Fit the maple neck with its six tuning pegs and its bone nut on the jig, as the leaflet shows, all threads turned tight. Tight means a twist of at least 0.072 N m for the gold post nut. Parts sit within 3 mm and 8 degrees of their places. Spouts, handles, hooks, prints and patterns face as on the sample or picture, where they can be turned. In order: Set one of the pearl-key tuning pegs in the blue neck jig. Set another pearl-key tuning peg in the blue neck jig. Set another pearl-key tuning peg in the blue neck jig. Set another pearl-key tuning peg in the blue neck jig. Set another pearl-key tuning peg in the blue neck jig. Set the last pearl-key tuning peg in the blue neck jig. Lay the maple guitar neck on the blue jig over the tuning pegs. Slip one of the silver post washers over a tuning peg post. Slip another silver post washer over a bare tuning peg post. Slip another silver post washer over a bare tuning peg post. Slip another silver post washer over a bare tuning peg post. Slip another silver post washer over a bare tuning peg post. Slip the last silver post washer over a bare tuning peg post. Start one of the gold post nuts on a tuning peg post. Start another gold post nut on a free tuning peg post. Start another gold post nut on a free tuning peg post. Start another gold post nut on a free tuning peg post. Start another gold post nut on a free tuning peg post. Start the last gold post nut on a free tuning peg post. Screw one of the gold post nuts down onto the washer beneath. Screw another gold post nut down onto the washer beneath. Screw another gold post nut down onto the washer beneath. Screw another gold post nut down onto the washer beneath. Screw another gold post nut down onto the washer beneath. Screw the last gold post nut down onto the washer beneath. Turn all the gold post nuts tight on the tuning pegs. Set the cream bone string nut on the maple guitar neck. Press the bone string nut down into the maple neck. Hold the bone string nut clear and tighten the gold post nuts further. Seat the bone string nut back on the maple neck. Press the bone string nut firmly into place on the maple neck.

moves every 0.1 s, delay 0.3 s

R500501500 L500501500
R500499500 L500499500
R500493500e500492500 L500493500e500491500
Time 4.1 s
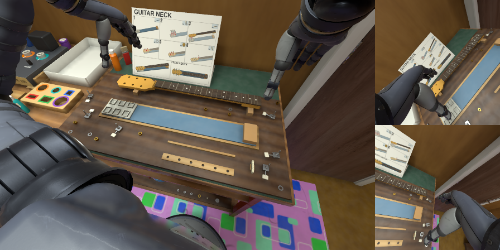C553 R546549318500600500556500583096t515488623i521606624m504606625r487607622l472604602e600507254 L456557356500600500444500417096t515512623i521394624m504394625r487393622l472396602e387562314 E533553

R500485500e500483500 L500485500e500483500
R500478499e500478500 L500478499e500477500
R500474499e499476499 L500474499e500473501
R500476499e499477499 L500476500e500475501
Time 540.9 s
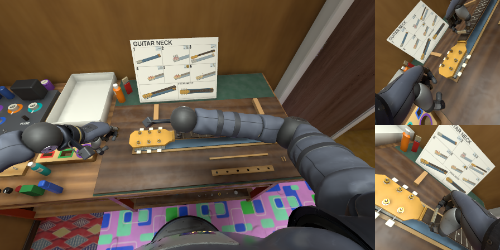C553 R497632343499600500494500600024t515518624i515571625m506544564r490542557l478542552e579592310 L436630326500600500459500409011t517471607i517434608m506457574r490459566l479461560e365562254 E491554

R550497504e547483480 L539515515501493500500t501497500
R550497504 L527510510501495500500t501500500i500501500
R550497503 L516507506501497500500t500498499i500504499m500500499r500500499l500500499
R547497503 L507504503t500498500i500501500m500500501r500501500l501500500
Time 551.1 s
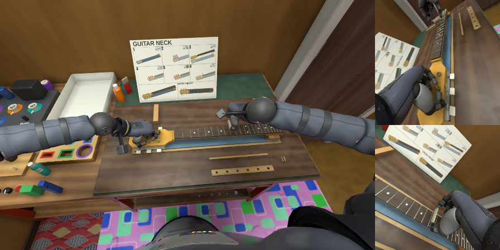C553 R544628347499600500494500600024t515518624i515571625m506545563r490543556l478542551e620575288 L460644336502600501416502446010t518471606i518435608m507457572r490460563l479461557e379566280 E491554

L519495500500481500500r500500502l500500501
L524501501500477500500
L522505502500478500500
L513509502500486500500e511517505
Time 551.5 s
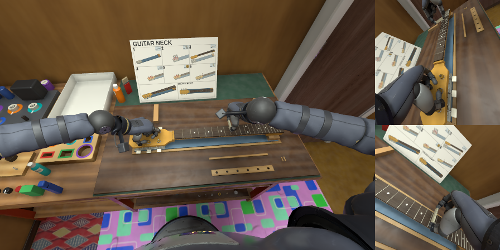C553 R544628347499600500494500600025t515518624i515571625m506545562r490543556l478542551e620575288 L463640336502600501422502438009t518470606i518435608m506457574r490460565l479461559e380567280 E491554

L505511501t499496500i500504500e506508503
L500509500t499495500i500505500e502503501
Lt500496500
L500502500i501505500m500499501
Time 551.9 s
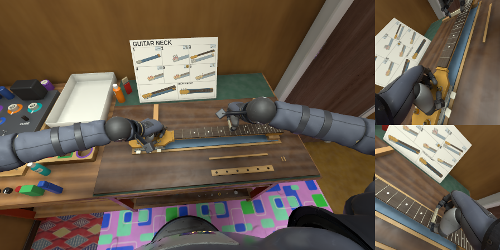C553 R544628347499600500494500600025t514518624i515571625m506545562r490543556l478542551e619575288 L470643336501600502440502420009t518470606i518435608m506457574r490460566l479461560e384575282 E491554

Lt500503500i500505500
Li501505500
Lt501497499i501504498
Lt501487494i502511492m500500497r500499498l500499498
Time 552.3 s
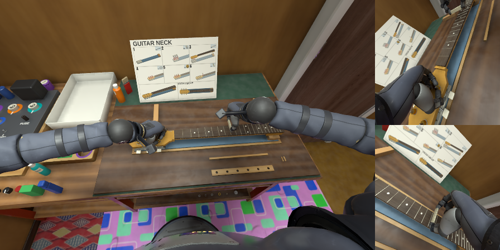C553 R544628347499600500494500600025t514518624i515571625m506545562r490543556l478542551e620575288 L471644336501600502439502420003t517467606i518441608m506457574r490460566l479461560e385575283 E491554

L499501499500501500500t503479489i504517487r500500497l501500497
L500501499501505500500t503478486i505519485m500500497l501499497
L500501500500509500500t503477486i505521485m500500497r500500497l501499497
L500501499500515500500m500500497r500500497
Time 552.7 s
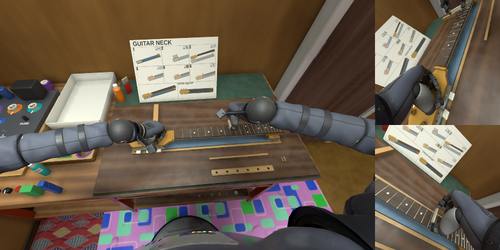C553 R544628347499600500494500600025t514518624i515571625m506545562r490543556l478542551e620575288 L471644336501600502439502421002t518466606i518443608m506456572r490460564l479461558e385575282 E491554

L501501499500520500500i505522484m500500497r500500497l500500498
L501502499500522500500t502478485m500500497r500500497l500500498
L501502500500521500500
L501501500500517500500m500500497r500499497l500499498
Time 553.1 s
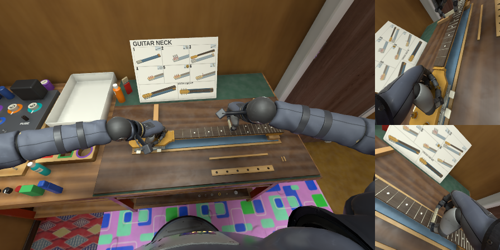C553 R544628347499600500494500600025t514518624i515571625m506545562r490543556l478542551e620575288 L471644336501600502424502435001t518466607i518443608m506456568r491460561l479460555e385570285 E491554

L501501500500513500500e504489507
Lm500500497r499499498l500499498
Rt502516497 L500501500500503500500
Lm500499498r499499499
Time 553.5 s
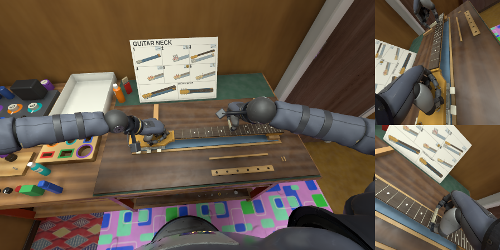C553 R544628347499600500494500600025t514518624i515571625m506545562r490543556l478542551e620574288 L471644336502600501411502454001t518466607i518443608m506456565r491459558l479459553e386563289 E491554

hold
Lt501483489i504517488m500499500
Lt500494497i501507497m500500501
Lt500501500i500499500m500501501r500501500
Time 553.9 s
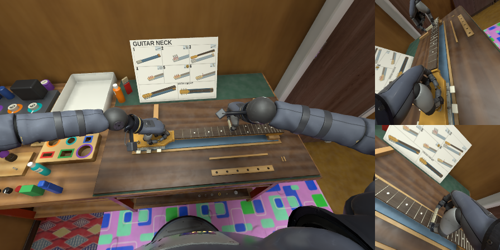C553 R544628347499600500494500600024t515518624i515571625m506545562r490543556l478542551e620575288 L471644336502600501409502458002t518466607i518443608m506456563r490458556l478458551e387563289 E491554

Lt500502500i500498500
Lt500504500i500496500
Lt500505500i499496500
Lt499506501i499494499m500501505r500500502l500501504
Lt499504500i499496499m500500506r500499505l500501503
Lm500500506r500501505l501502506
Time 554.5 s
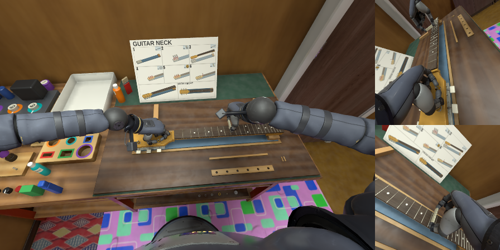C553 R544628347499600500494500600024t515518624i515571625m506545562r490543556l478542551e619575288 L471644336502600501409502458007t518469606i518439609m506456563r490459556l478458551e387563289 E491554

Lm500500506r500500502l501501504
L500500500i500501500r500502503l500500503
L500496500t499500500i500501500r500501503l500500502
L500491501500497500500m500499501r500500502
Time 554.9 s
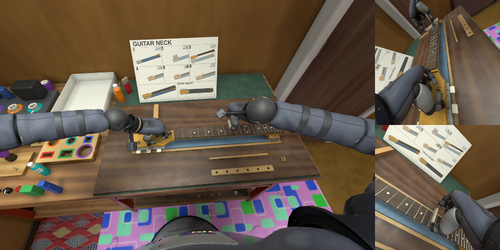C553 R544628347499600500494500600024t515518624i515571625m506545562r490543556l478542551e619575288 L471644336502600501409502458012t518473607i517435608m506457570r490460561l479460556e387563289 E491554

L499491506500489500500t500498500m500499501r500500502
L499494512500480500500t500497500r500499502l501501501
L498498518500470500500e500524493
L498500522500463500500
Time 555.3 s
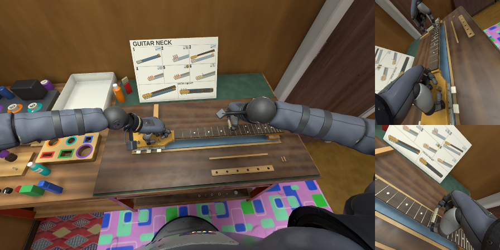C553 R544628347499600500494500600024t515518624i515571625m506545562r490543556l478542551e620575288 L471641338502600501412502452012t517473606i518436608m506456574r490461564l478460559e386561289 E491554

L496503521501465500500
L498505516501473500500
L499510509500485500500
L500512503t500497500i500504500
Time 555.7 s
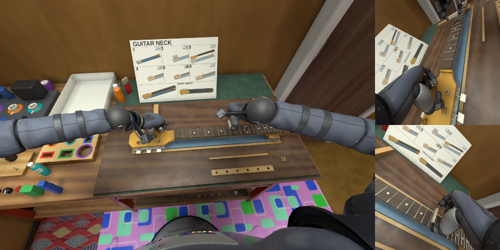C553 R544628347499600500494500600024t515518624i515571625m506545562r490543556l478542551e620575288 L470640345501600501439502421010t517470607i518436608m506456574r490460566l479461560e387572287 E491554

L500509500t500496500i500505500
Li500505500
Lt500497500i500505500
Lt500503500i501505500
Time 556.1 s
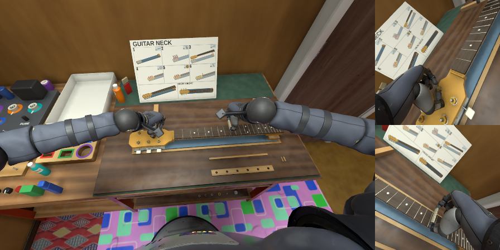C553 R544628347499600500494500600024t515518624i515571625m506545562r490543556l478542551e619575288 L470644348501600502455502411006t517468607i518438608m506456574r490460566l479461560e390576287 E491554

L500502500t500502500i500501500
Lt501493496i502508495m500500499r500500499l500499499
Lt502483491i503515489m500500497r500500497l500500497
L500501499500501500500t503478486i504520485
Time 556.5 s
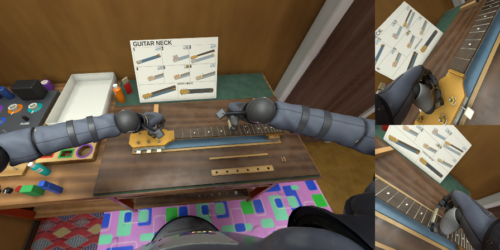C553 R544628347499600500494500600024t515518624i515571625m506545562r490543556l478542551e619575288 L469644348501600502455502411005t517469607i518442609m506456574r490460566l479461560e390576287 E491554

L500501499500506500500t503479487m500500497r500500497l501500497
L501501499500511500500t503478486i504522485m500500497r500500497l501499497
L501501499500518500500m500500497
L501502499500523500500i505522484m500500497r500500497l500500498e499479508
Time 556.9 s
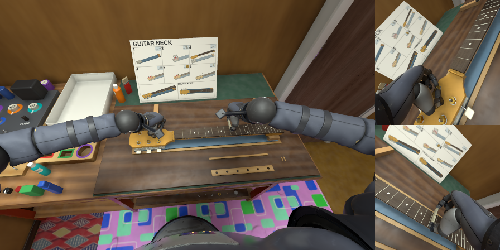C553 R544628347499600500494500600024t515518624i515571625m506545562r490543556l478542551e620575288 L470644348501600502452502412002t518466606i519443608m506456571r490460563l479461557e390576287 E491554

L501502499500525500500i505522483m500500497l500500498
L502502499500525500500m500500497r500499497l500500498
L502502499500521500500
L502502498500515500500m500500497l500499498
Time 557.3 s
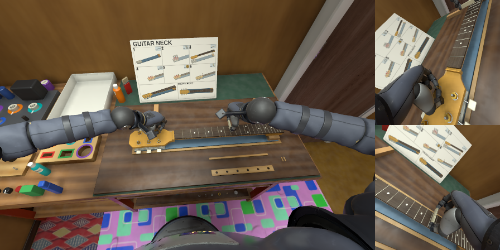C553 R544628347499600500494500600024t515518624i515571625m506545562r490543556l478542551e620575288 L470644348501600502431502427002t520466607i518442609m506456567r490460560l479460554e389568290 E491554

L502501498500508500500
Lt498478485m500499498r500499499l500499499
hold
hold
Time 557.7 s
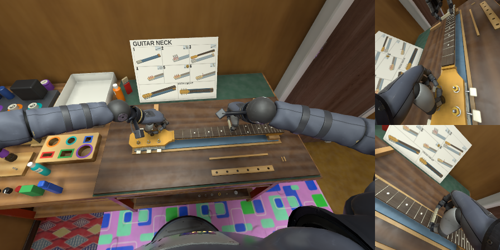C553 R544628347499600500494500600024t515518624i515571625m506545562r490543556l478542551e620575288 L470644349502600501415502447002t522466607i518442609m506456564r490459557l479460552e390565292 E491554

Lt498488493i503513492
Lt501500500i500501500m500501500
Lt500502500i500499500
Lt501503501i500497500
Lt500504501i499496499
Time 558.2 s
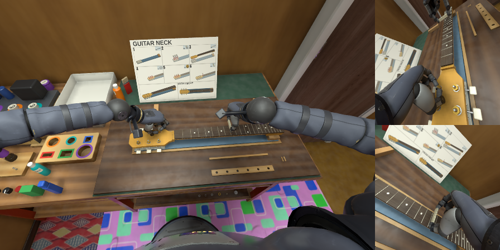C553 R544628347499600500494500600024t515518624i515571625m506545562r490543556l478542551e620575288 L470644349502600501415502448003t522466607i518442609m506455562r490458557l478459551e390565292 E491554

Lt499504500i499494499m500500503r500501502l500501502
Lt497502499m500501506r500503503l501503503
L500501500t497500499i500498500m500499507r500501506l500501505
Lt497499500m500500506r500500504l500500503
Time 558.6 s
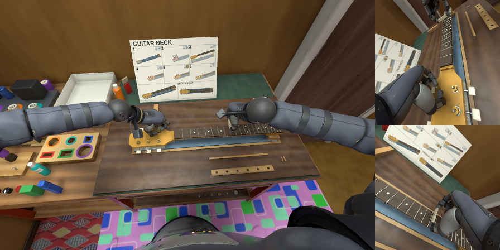C553 R544628347499600500494500600024t515518624i515571625m506545562r490543556l478542551e620575288 L470644348502600501414502448009t522470607i518438608m506456563r490459557l478459552e390565292 E491554

Lm500500506r500500503l500500502
L499498500r500500502l500500502
L499493500t499500500r500500502
L493490499500495500500r500500502l501500502
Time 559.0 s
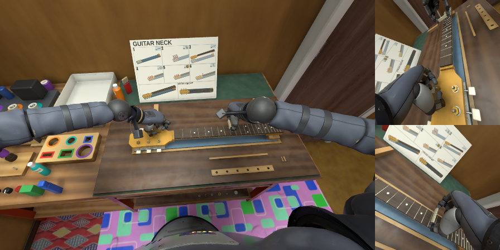C553 R544628347499600500494500600024t515518624i515571625m506545562r490543556l478542551e619575288 L470644348502600501414502448010t518470607i518435608m506457572r491460563l478461556e390565292 E491554

L484492499500487500500l501500502
L477497498500482500500r499500502
L476503497500480500500
L482508498500484500500
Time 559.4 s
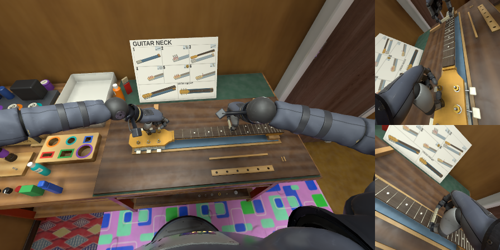C553 R544628347499600500494500600024t515518624i515571625m506545562r490543556l478542551e619575288 L467640348501600502419502441009t518470607i518435608m506457574r491460565l479461559e387562289 E491554

L491511499
Rt500515497i502484496 L498510500t500495500i500505500
L500507501e502500502
L501503500i501505500e501497502
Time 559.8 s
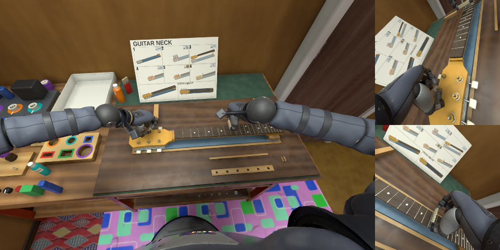C553 R544628347499600500494500600024t515518624i515571625m506545562r490543556l478542551e620575288 L459643348501600502434502425009t517470607i518436608m506457574r490460566l479461559e383565284 E491554

Lt500503500i501506500
hold
Lt500502499i500501499
Lt501491495i501508494m500500499r500499498l500500499
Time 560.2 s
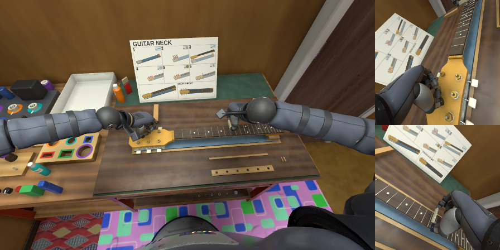C553 R544628347499600500494500600025t515518624i514571625m506545562r490543556l478542551e620575288 L459644348501600502433502425003t517467607i518441609m506457574r490460566l479461559e383565285 E491554

Lt502482491i503515489m500500497r500500497l500500497
L500501499500504500500t503478488i505519486
L500501499500509500500m500500497r500500497l501499497
L500502499500515500500t503478487i505522485m500500497r500500497
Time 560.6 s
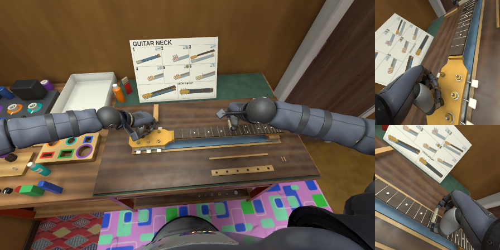C553 R544628347499600500494500600025t515518624i514571625m506545562r490543556l478542551e620575288 L459644348501600502433502426002t518466606i519443608m506457572r490460564l479461558e383565285 E491554

L500502500500520500500i505522484m500500497l501499498
L501502500500522500500t502478486m500500497r500500497l500500498
L501502499500519500500
L501502499500514500500i505522483m500500497r500499497l500500498
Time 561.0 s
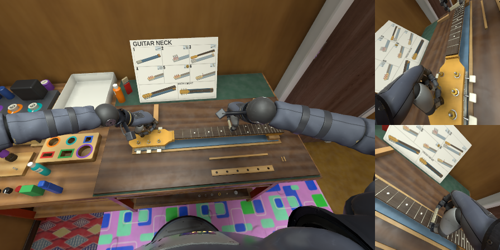C553 R544628347499600500494500600025t515518624i514571625m506545562r490543556l478542551e619575288 L459644348501600502420502440002t519466606i518443609m507456569r490460561l479460555e385561287 E491554

hold
Lt499478485m500500497r500499498l500499498
hold
hold
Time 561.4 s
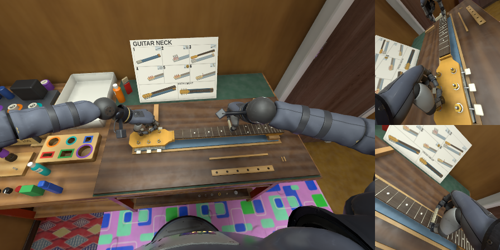C553 R544628347499600500494500600025t515518624i514571625m506545562r490543556l478542551e620575288 L460644348502600502410502457002t521466607i518443609m507456565r490460558l478460553e386563288 E491554

Lt499486492i503515491m500499500r500499500
Lt500497499i501503499m500500501r500500501
Lt500501500i500499500l500500501
Lt500503501i499497500
Lt500505501i499496499
Lt499506499i499493499m500500501r500500501l500501501
